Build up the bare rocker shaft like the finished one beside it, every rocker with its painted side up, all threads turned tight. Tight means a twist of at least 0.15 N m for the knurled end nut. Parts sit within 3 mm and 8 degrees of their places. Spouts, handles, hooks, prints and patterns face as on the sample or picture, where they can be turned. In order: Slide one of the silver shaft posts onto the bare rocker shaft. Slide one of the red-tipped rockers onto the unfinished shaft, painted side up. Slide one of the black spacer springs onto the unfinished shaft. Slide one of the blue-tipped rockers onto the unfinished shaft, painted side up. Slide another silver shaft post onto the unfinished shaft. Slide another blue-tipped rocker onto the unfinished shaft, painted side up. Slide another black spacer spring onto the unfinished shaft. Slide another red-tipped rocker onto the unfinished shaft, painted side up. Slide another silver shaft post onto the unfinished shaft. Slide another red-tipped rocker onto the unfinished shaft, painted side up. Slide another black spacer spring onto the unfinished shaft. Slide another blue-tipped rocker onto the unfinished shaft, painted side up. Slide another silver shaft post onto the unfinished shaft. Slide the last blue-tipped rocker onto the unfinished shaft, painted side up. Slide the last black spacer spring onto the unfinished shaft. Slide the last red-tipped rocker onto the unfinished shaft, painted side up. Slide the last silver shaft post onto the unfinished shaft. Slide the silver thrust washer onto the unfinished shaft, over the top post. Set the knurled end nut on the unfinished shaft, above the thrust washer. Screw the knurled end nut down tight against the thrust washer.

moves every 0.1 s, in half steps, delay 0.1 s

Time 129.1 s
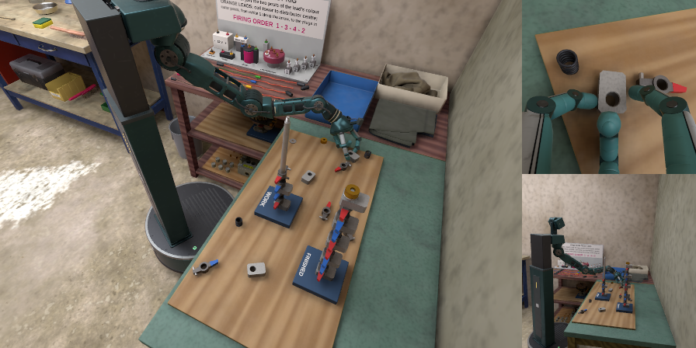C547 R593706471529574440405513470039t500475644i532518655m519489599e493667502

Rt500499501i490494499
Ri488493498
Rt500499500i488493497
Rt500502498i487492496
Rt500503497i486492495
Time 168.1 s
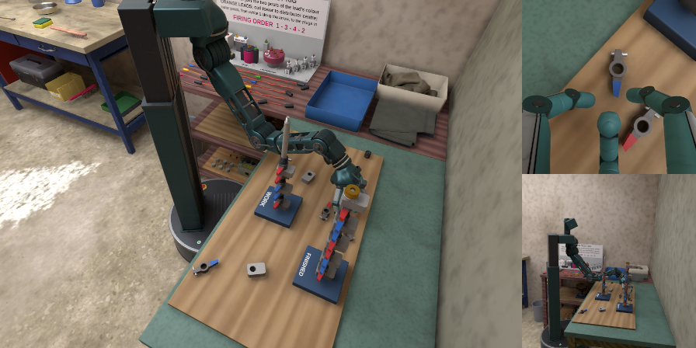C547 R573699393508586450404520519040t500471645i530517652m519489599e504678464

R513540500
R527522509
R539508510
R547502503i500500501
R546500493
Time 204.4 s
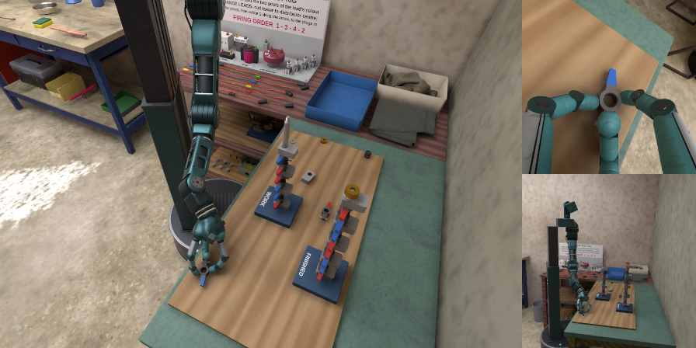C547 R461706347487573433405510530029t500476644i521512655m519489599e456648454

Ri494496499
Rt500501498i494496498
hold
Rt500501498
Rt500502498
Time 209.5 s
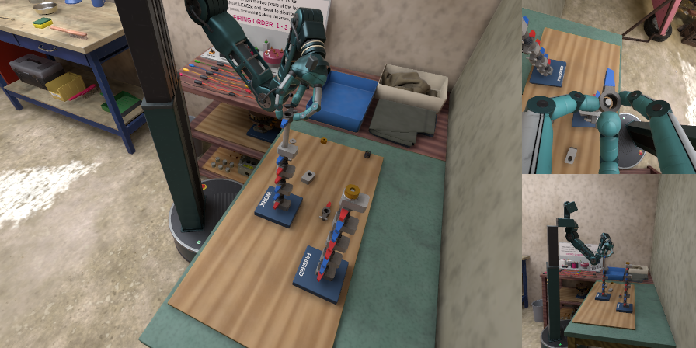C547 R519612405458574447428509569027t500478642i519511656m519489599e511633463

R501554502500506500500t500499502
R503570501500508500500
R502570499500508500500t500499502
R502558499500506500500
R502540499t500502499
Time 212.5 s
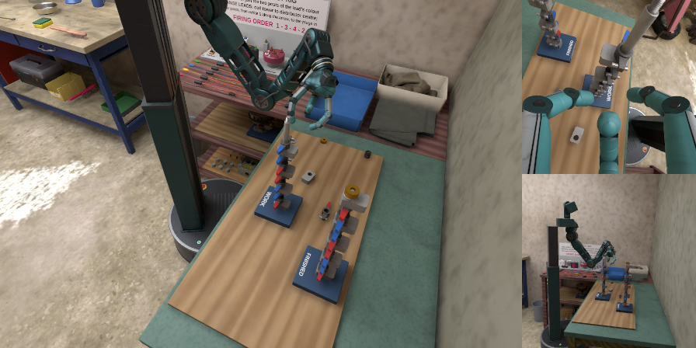C547 R534633425462574444423508563041t500469647i530518652m519489599e506645483

R572560553500468500500
R571562551502466499500
R571564551502464499500
R571564551502464499500
R571564551502464499500
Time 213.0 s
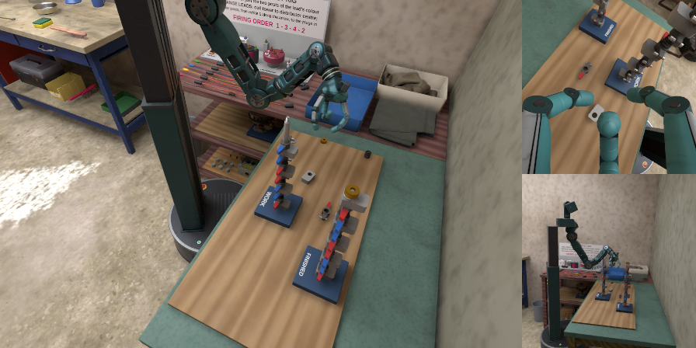C547 R554649439480573435407507537041t500469647i530518652m519489599e500651493

R570566550500464500500
R569566548499464498500
R567566549501464497500
R568564551502464499500
R568566551500464500500
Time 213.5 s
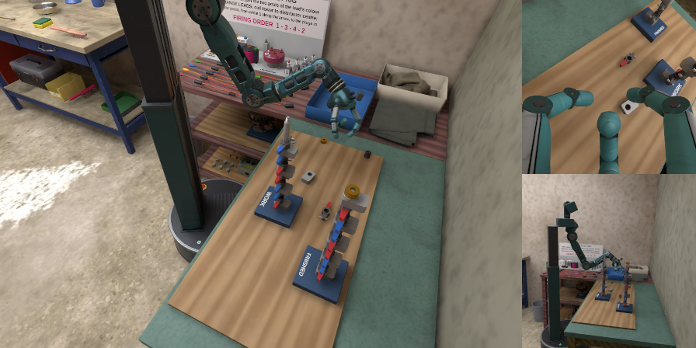C547 R574666453502573432400507505041t500469647i530518652m519489599e496653498

R568564551500464500500
R568564551502464499500
R566562552501466497500
R564560551499468498500
R557554547499470498500
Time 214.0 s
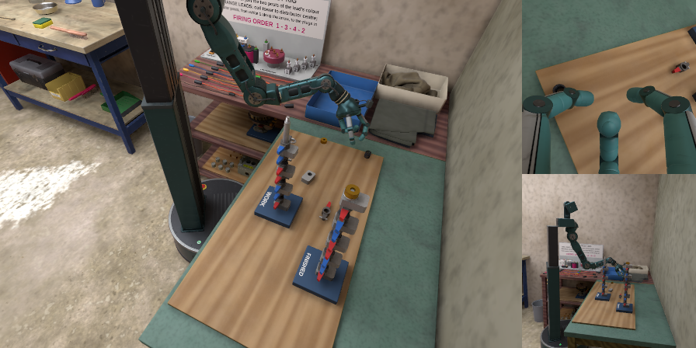C547 R593684467523574436404507473041t500469647i530518652m519489599e498653500

R545540536502476499500
R529524521502484499500
R513510509
hold
hold
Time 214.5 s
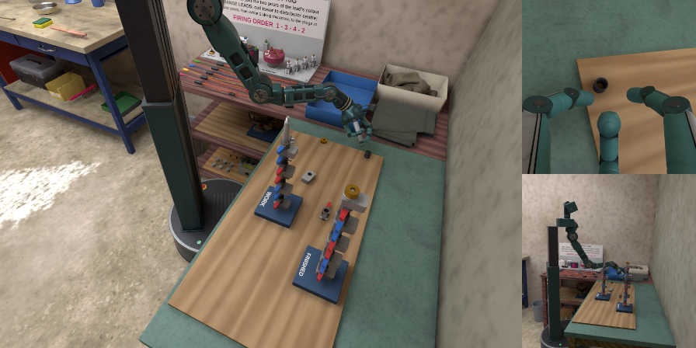C547 R604694475534574442410507456041t500469647i530518652m519489599e502650501

hold
hold
hold
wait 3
R508504494t500501498
R517512489
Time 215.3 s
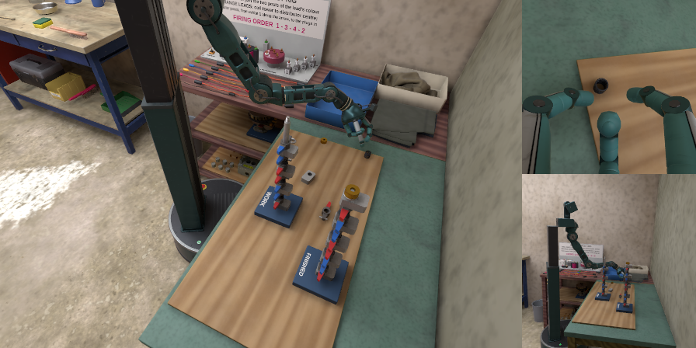C547 R604694475534574442410507456041t500469647i530518652m519489599e502650501

R526524485t500502498
R531534482
R523536484500498500500
R512534492
R503528496
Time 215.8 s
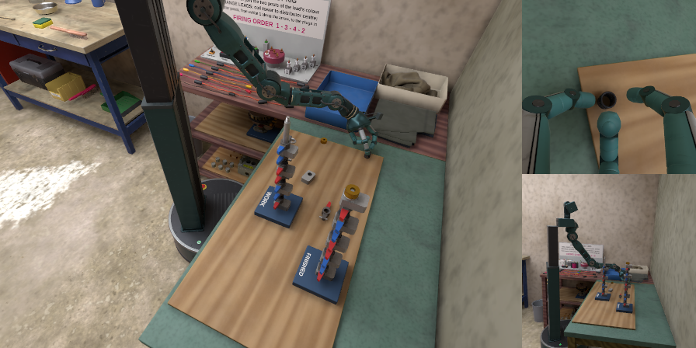C547 R610702471534574442411507456040t500471644i530518652m519489599e510645499

R501520497
R499512498
hold
hold
hold
Rt500509499i495497501
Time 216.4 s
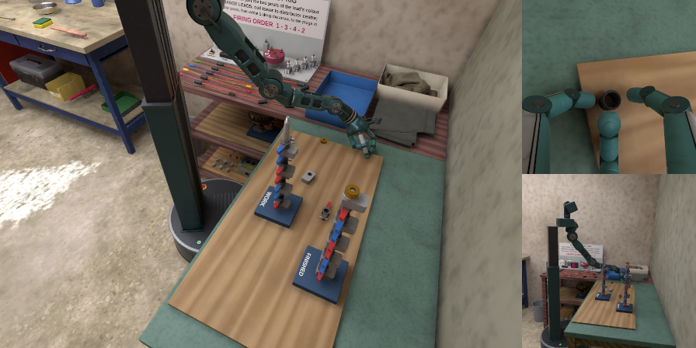C547 R610705470535574442411507456040t500471644i530518652m519489599e512644499

Ri496498501
Ri496498501
Ri496498501
Ri495497500
Ri495497500
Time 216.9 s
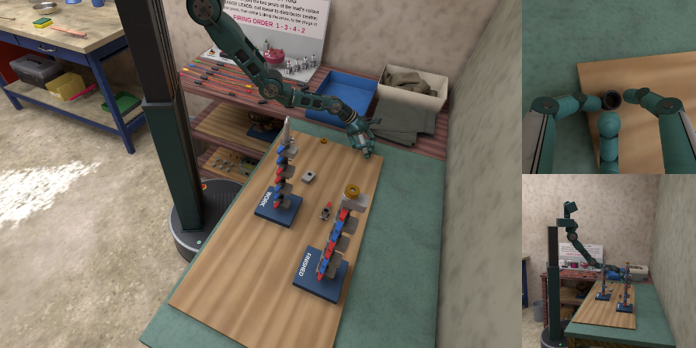C547 R610705470535574442411507456030t500480643i526515654m519489599e512644499

Ri494497499
Rt500500501i494497499
Ri494496499
Ri494497499
Rt500501499i494496498
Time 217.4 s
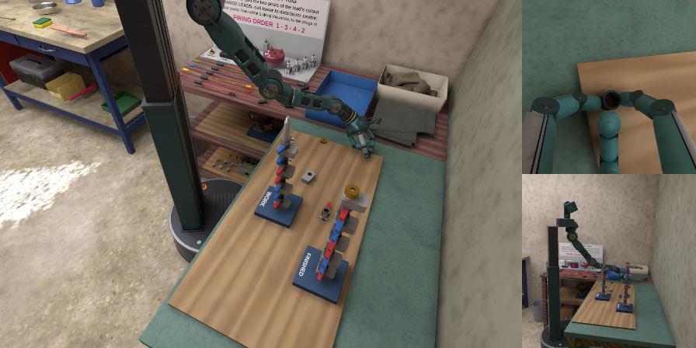C547 R610705470535574442411507456025t500480644i519511653m519489599e512644499

Ri494496498
R500498500t500500498
R500486500500502500500
R498472496500506500500t500502498
R487448487500516500500t500504497
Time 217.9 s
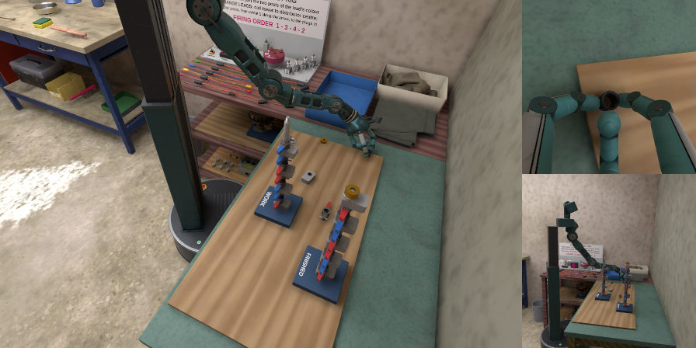C547 R610703470534574442410507457024t500478643i516509653m519489599e511644499

R471430474500526500500
R456422462500532500500
R445422454500532500500
R440424452498532501500
R440426452498530501500
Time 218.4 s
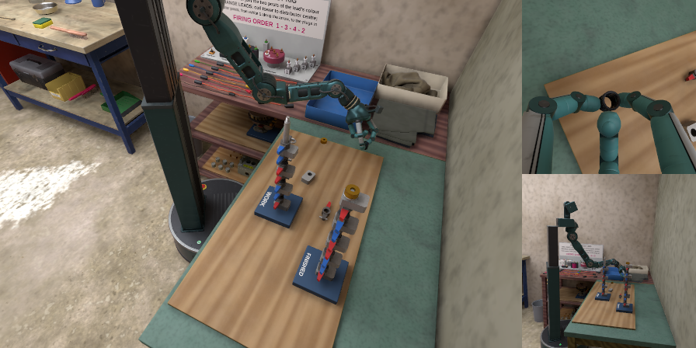C547 R599684461519574435402508480024t500479642i517510653m519489599e506648499

R439428450498528501500
R437426451498528501500
R437428451498526501500
R437428451501526502500
R435428452499524503500
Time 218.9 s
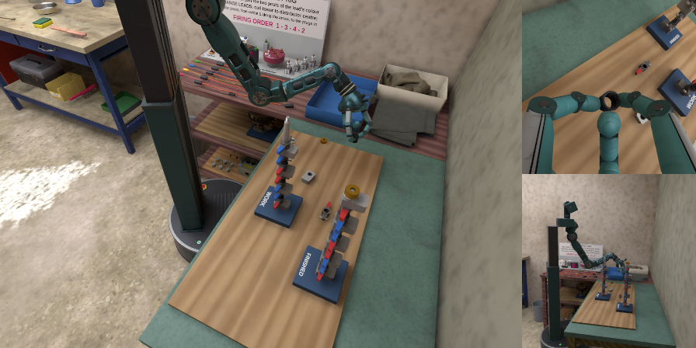C547 R582665449503574432400508504024t500479642i517510653m519489599e502650496

R435426452498524501500
R435428452498526501500
R437428451498526501500
R438426453499526503500
R436428454501526502500
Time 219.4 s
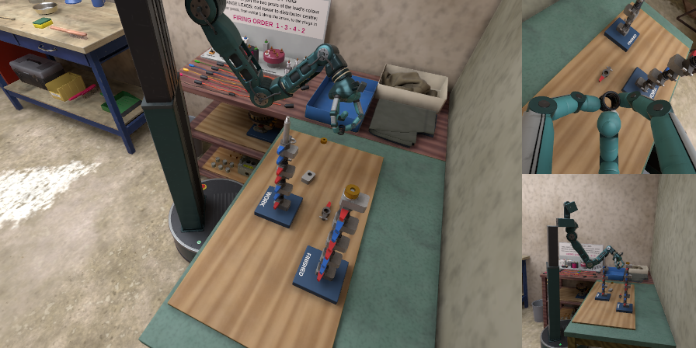C547 R564645436487573433404508527024t500479642i517510653m519489599e505648491

R436428454500526500500
R435428452498528501500
R434428453498528501500
R434428455501528502500
R436428454501528502500
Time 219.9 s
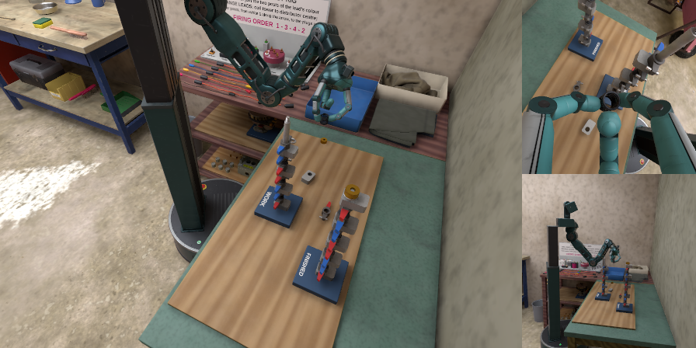C547 R545626424471574439413508550024t500479642i517510653m519489599e512641482

R436428454500528500500
R437432456498528501500
R443438459498528501500
R459454472501520502500
R475470481501512502500
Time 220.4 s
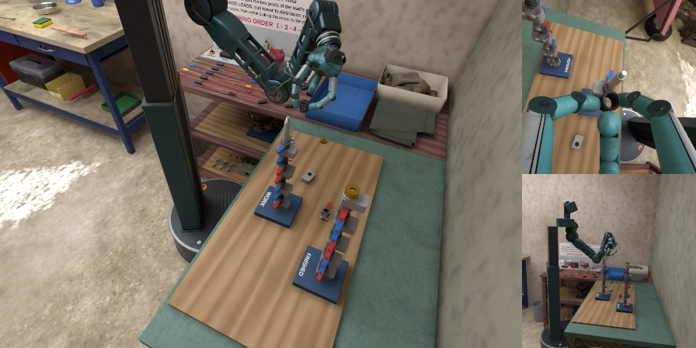C547 R528608413457574448429508570024t500479642i517510653m519489599e518629469

R488486490498506501500
hold
hold
hold
R489500492
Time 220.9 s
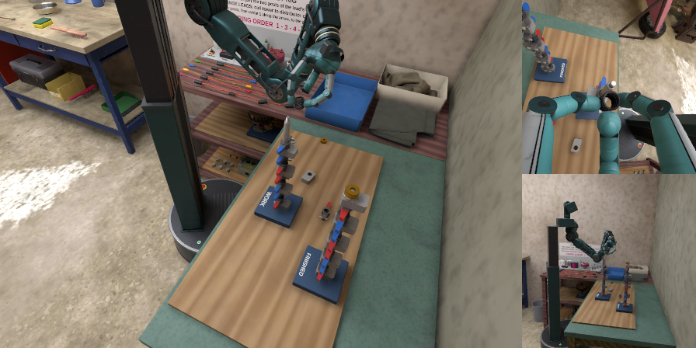C547 R526606411454573450432507573024t500479642i517510653m519489599e519626466

R479500481500502500500
R474502475500504500500
R473504473500504500500
R478512480500504500500
R487520488500504500500
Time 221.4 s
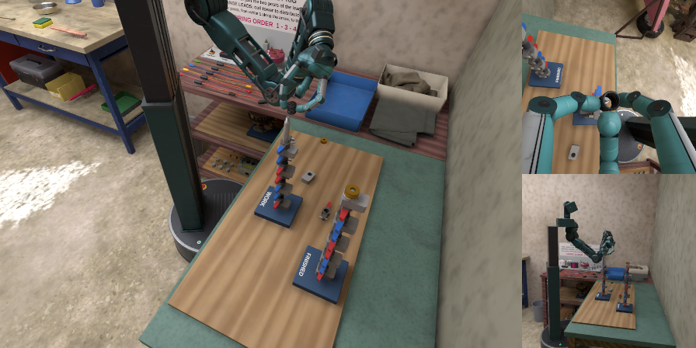C547 R520606406453573451433507574024t500479642i517510653m519489599e516626462

R496526496
R498532501
R499544503500498500500
R500556500500496500500
R500560500500496500500
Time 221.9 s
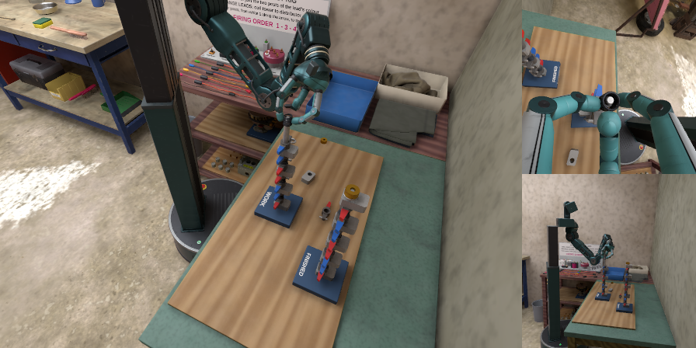C547 R519616405453573451434507575024t500479642i517510653m519489599e511633464

R498558501500496500500
R499544503500496500500
R500526500
R500512500
hold
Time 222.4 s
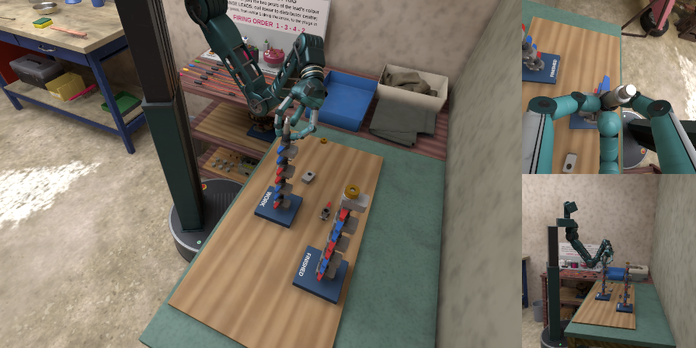C547 R519627405454573450432507573024t500479642i517510653m519489599e504641468

hold
hold
Rt500491503i504502499
hold
Rt500492502
Rt500496501i504502499
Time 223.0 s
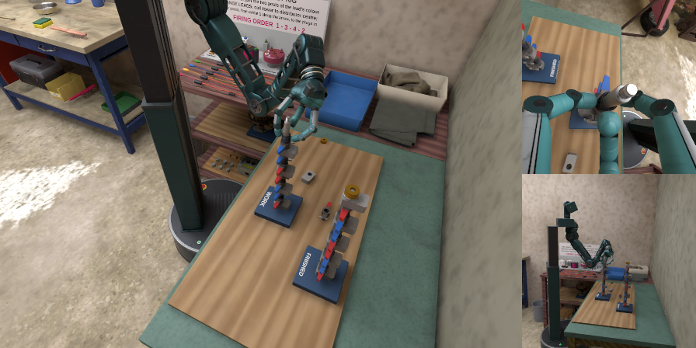C547 R519628405454573450432507573031t500472644i519511652m519489599e504642469

Rt500499500i504503499
Rt500501500i505503500
Ri506504501
Ri507504501
hold
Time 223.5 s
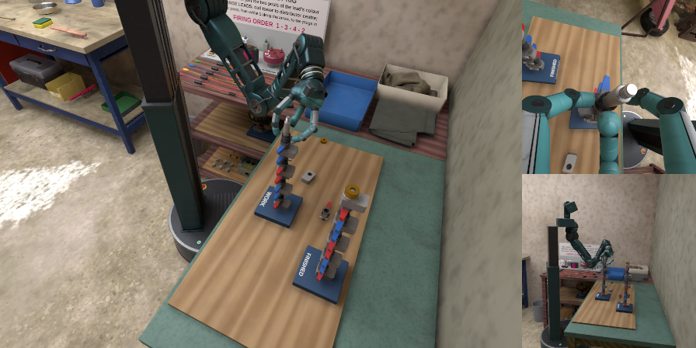C547 R519628405454573450432507573036t500471645i526515652m519489599e504642469

hold
R504498512500498500500t500498502
R512496528501496497500
R525500550502494495500t500499502
R539510563503492492500
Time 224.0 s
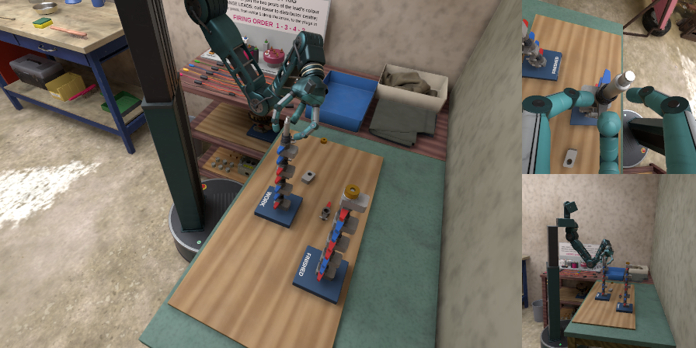C547 R521627409456574449430508571041t500469646i530517653m519489599e504642470

R550532562504488489500
R555554551504484489500
R551574530504480491500
R547586512504474491500
R545592500504472491500
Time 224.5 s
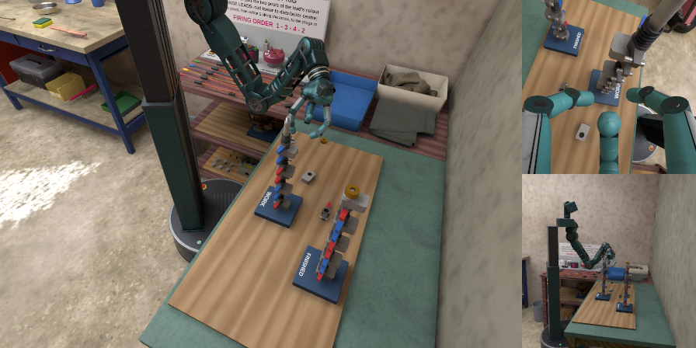C547 R535641422470579446421512561041t500470647i530517653m519489599e502648481

R542592494504472491500
R543592492504474491500
R543592492507474492500
R544592489505476493500
R544592489505476493500
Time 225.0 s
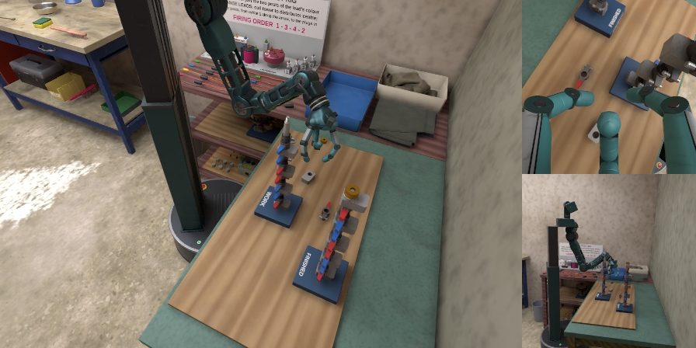C547 R547665420489583445410515541041t500470647i530517653m519489599e489655485

R546592488505478493500
R543588487505480493500
R543584487504480494500
R539576489504482494500
R529554492503488496500
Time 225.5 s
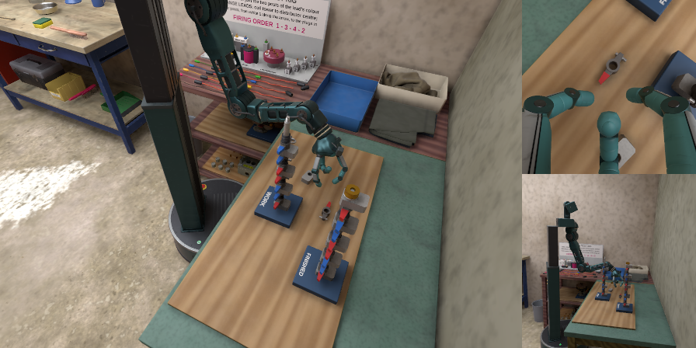C547 R559690417504586449405518524041t500470647i530517653m519489599e485656485

R518532495501492497500
R508514498
hold
R499500498
hold
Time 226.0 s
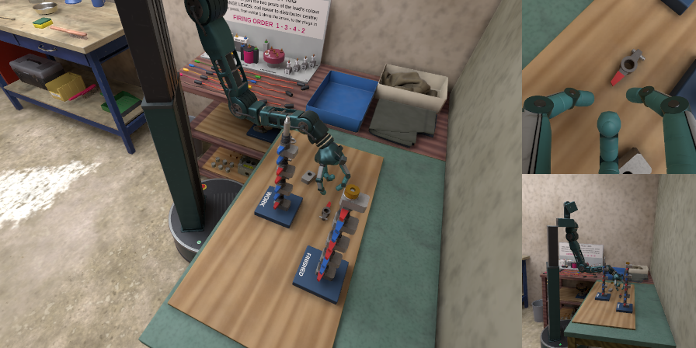C547 R563696417508586450404520519041t500470647i530517653m519489599e486656484

R501502497
R506508490
R509516482
R507534483
R509546487
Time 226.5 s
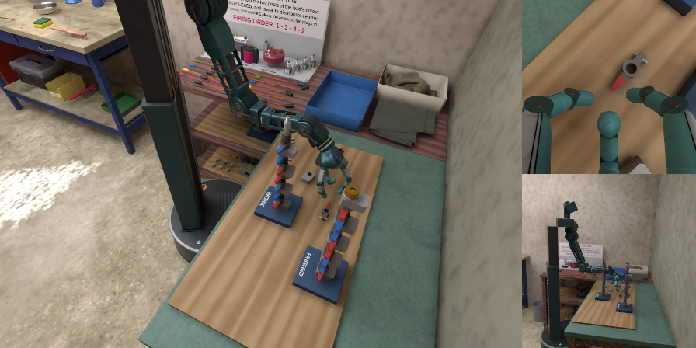C547 R564699414508586450404520519041t500470647i530517653m519489599e487655483

R518538491
R529522492
R537508485
R537502477
R532500466
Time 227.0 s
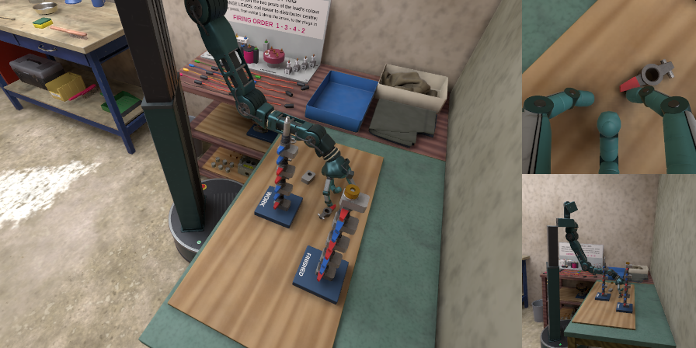C547 R570706410508586450404520519041t500470647i530517653m519489599e493652479

R522500460
R510498454
R502498454502500499500
R494500461
R490500471
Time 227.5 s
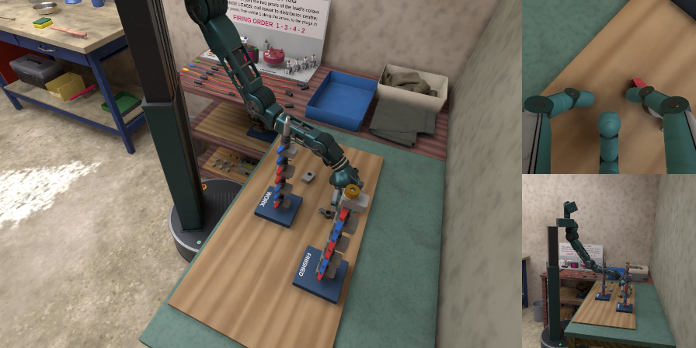C547 R574706399508586450404520520041t500470647i530517652m519489599e501644470

R493500486
R496500496
hold
R500500500
hold
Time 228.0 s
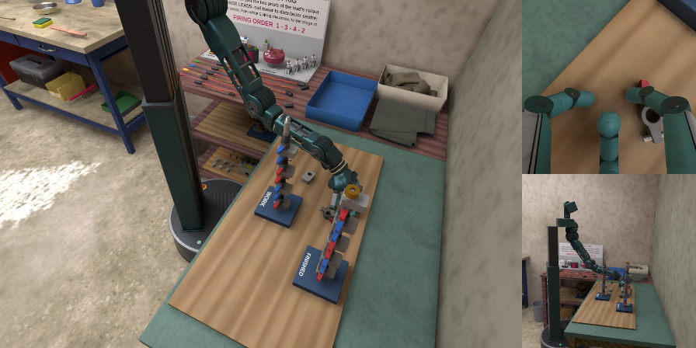C547 R573706396508586450404520520041t500470647i530517652m519489599e501643468

R501498502t500501498
R502488504498500501500
R502476508495502503500
R488462508487502509500t500501499
R468456507479504513500
R447472502476506514500
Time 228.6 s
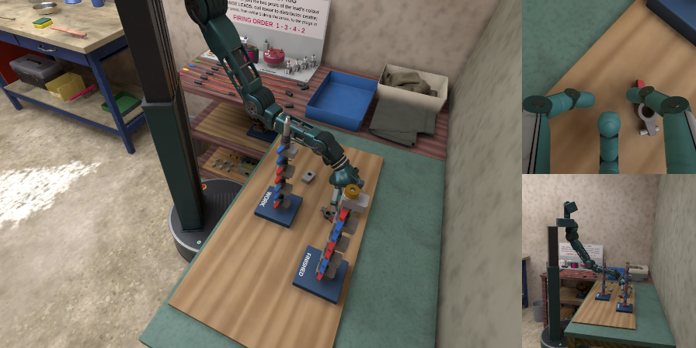C547 R572701397505584446404518519040t500471645i530517652m519489599e500645470

R435500499477506516500
R453526499482502514500
R479540499490500507500
R495538498
R498528501
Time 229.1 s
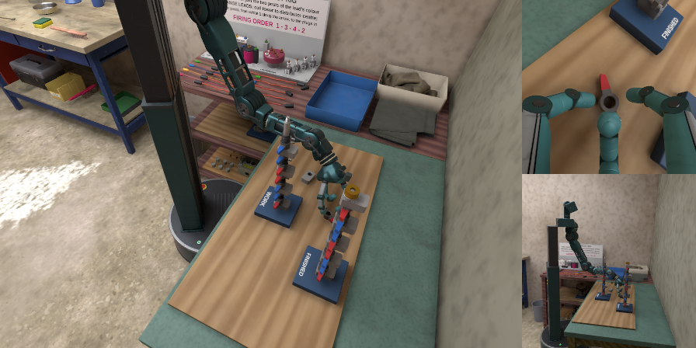C547 R560702397494574433403510520039t500472645i530517652m519489599e493651477

R498514501
hold
hold
hold
Rt500505499i495497501
